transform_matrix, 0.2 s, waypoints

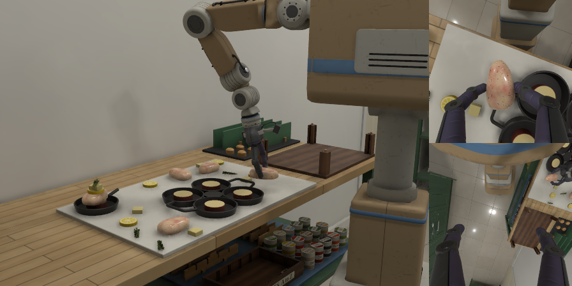R 283 29 536, 0 0 -100, 0 100 0, 126, tips 0 -74 146, 0 74 147. L 96 398 75, 3 -24 -97, -99 -13 0, 45, tips 0 31 146, 0 -31 146. Base. Camera -1359 -126 544, 88 42 -24, 43 -90 0
right matrix: -1.000 -0.001 -0.002 0.283 -0.001 1.000 -0.003 0.029 0.002 -0.003 -1.000 0.536; gripper: 0.126; thumb: 0.000 -0.074 0.146; index: 0.000 0.074 0.147
left matrix: 0.131 -0.991 0.028 0.096 -0.960 -0.134 -0.244 0.398 0.246 0.005 -0.969 0.075; gripper: 0.045; thumb: 0.000 0.031 0.146; index: 0.000 -0.031 0.146
base: 0.000 0.000 0.000

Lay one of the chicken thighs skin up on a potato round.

right matrix: -1.000 -0.001 0.000 0.283 -0.001 1.000 -0.002 0.029 0.000 -0.002 -1.000 0.536
left matrix: 0.516 -0.846 0.133 0.057 -0.820 -0.533 -0.207 0.408 0.246 -0.002 -0.969 0.077; gripper: 0.030; thumb: 0.000 0.025 0.145; index: 0.000 -0.023 0.145
